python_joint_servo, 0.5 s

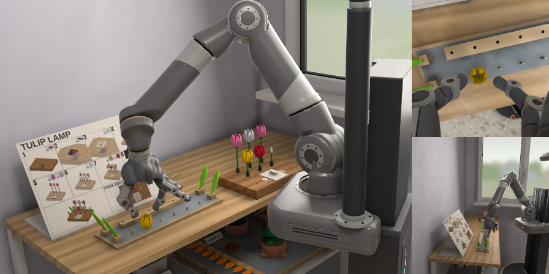R joints 12 29 42 113 -55 59 163, 539 147 877, 11 -15 -98, -58 -81 6, 44, tips 0 -34 176, 30 122 159, 0 32 178, -30 121 160. Torso joints 677. Base. Camera -342 1381 1608, 45 -83 -33, -89 -46 -6
arm.servo_j([0.203, 0.500, 0.725, 1.975, -0.962, 1.023, 2.844])
arm.gripper.move(0.044)
arm.move_thumb(0.000, -0.034, 0.176)
arm.move_index(0.030, 0.122, 0.159)
arm.move_middle(0.000, 0.032, 0.178)
arm.move_ring(-0.030, 0.121, 0.160)
torso.move(0.677)
base.move(0.000, 0.000, 0.000)

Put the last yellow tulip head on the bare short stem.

arm.servo_j([0.166, 0.555, 0.678, 1.993, -0.998, 0.945, 2.925])
arm.gripper.move(0.034)
arm.move_thumb(0.000, -0.029, 0.176)
arm.move_index(0.030, 0.125, 0.157)
arm.move_middle(0.000, 0.028, 0.178)
arm.move_ring(-0.030, 0.124, 0.157)
